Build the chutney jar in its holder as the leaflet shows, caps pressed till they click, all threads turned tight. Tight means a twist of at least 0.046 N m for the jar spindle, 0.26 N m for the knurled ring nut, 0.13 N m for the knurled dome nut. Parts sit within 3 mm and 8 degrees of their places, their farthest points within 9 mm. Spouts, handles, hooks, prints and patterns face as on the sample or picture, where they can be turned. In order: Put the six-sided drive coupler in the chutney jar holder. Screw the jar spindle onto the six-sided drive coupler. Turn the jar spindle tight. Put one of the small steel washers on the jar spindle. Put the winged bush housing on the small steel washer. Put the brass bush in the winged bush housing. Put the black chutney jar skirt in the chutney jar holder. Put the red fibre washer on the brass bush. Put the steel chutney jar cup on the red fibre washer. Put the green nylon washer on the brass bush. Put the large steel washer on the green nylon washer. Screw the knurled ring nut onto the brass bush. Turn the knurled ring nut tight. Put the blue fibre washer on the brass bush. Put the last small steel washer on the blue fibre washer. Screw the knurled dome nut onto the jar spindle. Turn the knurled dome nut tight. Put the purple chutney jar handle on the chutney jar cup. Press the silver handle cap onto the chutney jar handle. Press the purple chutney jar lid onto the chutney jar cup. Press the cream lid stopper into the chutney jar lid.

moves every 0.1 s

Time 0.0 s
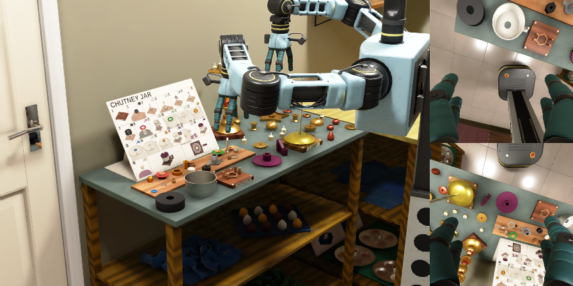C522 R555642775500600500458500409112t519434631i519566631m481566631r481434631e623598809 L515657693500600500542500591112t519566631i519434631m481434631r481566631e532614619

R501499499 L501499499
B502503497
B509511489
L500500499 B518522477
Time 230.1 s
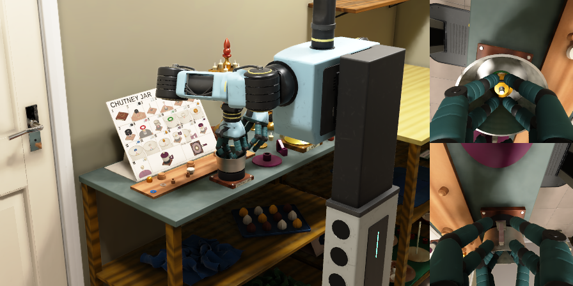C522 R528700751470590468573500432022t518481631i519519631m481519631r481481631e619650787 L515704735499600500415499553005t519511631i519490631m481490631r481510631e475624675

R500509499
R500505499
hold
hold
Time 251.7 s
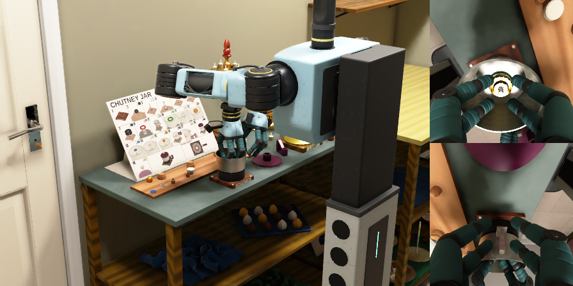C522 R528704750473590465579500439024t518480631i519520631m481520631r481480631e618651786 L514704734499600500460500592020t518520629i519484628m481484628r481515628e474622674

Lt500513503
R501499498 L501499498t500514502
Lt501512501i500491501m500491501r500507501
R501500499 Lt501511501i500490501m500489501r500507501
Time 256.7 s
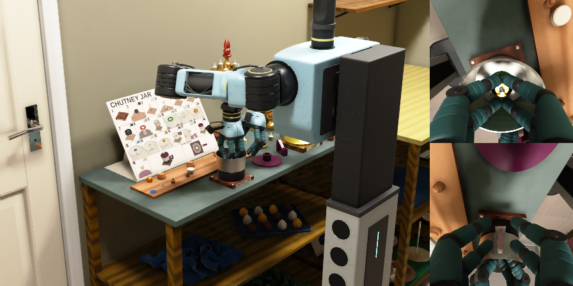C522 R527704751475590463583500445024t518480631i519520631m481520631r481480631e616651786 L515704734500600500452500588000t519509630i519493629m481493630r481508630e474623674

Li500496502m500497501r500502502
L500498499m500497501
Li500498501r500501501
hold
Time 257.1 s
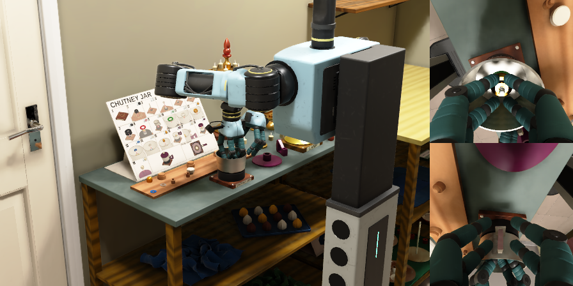C522 R527704751475590463583500445024t518480631i519520631m481520631r481480631e616651786 L515703734500600500452500588005t519510631i519490631m481490631r481510631e474622674

L500500499
L501502499
L501503499
L501504499
L501503499
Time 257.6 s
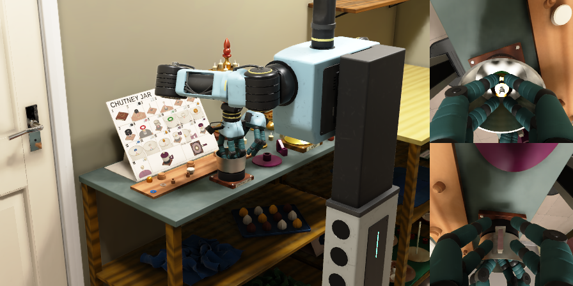C522 R527704751475590463583500445024t518480631i519520631m481520631r481480631e616651786 L515704734500600500452500588005t519510631i519490631m481490631r481510631e474623674

hold
hold
L500501499
hold
hold
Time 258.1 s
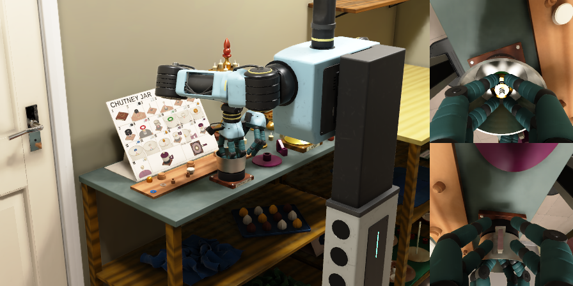C522 R527704751475590463583500445024t518480631i519520631m481520631r481480631e616651786 L515705734500600500452500588005t519510631i519490631m481490631r481510631e474623674

hold
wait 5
L500501499
L500503499e501497502
L500506499e502500503
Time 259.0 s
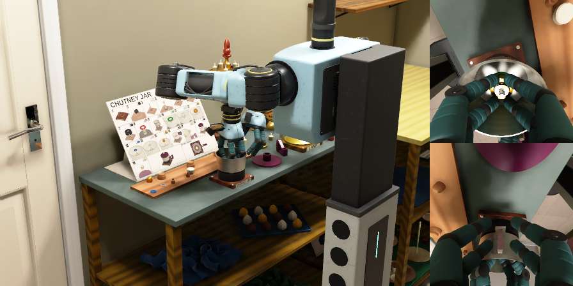C522 R527704751475590463583500445024t518480631i519520631m481520631r481480631e616651786 L515706734500600500452500588005t519510631i519490631m481490631r481510631e474623675

L500508499
L500508499
L500509499500501500500
L499509499500506500500
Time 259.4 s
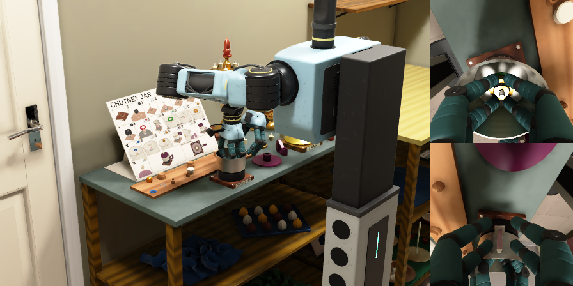C522 R527704751475590463583501445024t518480631i519520631m481520631r481480631e616651786 L515706734499600501452499588004t519510631i519490631m481490630r481510631e475623675

L499509499500512500500m500499501r500501500
L499509499500518500500
L499509498500523500500
L499509498499523500500m500497502
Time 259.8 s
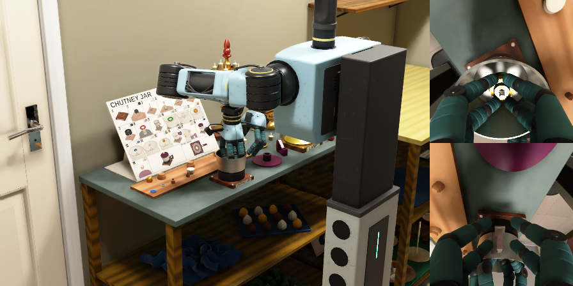C522 R527704751475590463583501445024t518480631i519520631m481520631r481480631e616651786 L515706734500600501469499595004t520509630i519488631m481492630r481512631e475623675

L499509499499522500500t498503501
L499509499499515500500t498503502
Lm500495502r500498500
Lt498504502i500502500m500494503
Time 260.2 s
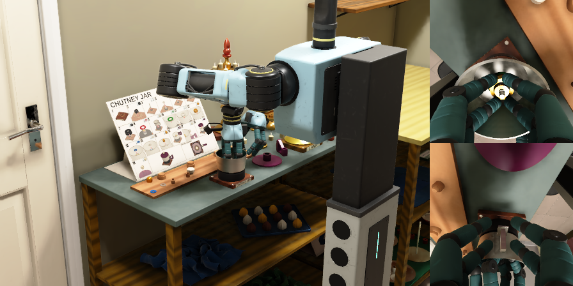C522 R527704751475590464583501445024t518480631i519520631m481520631r481480631e616651786 L515706734500600501484499599005t520508630i519487631m481492630r481512631e475623675

Lt497505502i500503500m500493503
Lt497505503r500498500
Lt497505503i500504500m500492503
L499509498500504500500t497505503i500505500r500498500
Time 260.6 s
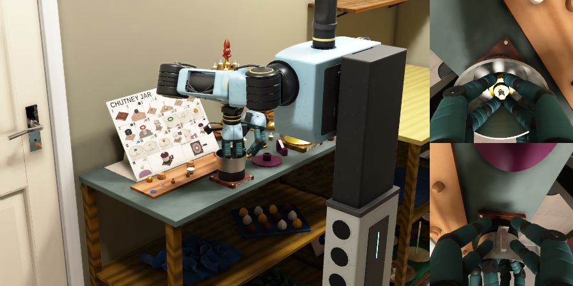C522 R527704751475590463583501445024t518480631i519520631m481520631r481480631e615651786 L515706734500600501485499599007t519510631i519487632m481491630r481511631e475623675

L499510498500508500500i500506499m500492504r500498500
L499510498499513500500t497505502m500492504
L499511498499515500500t497505501r500497499
L499511498499514500500i500507498m500492503
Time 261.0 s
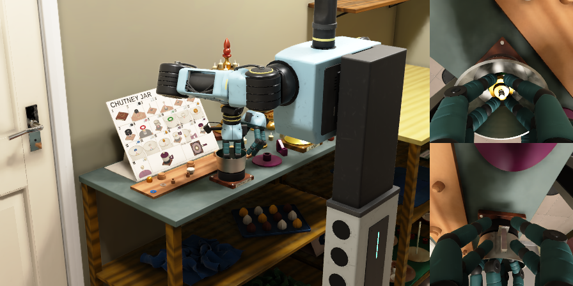C522 R527704751475590464583501445024t518480631i519520631m481520631r481480631e616651786 L515706734500600501496499600008t519510631i519487633m481491631r481512632e475623675

Lm500491503r500496499
L499511498i500508497
Li500509497r500495499
Lt498500500i500510496m500489503r500495498
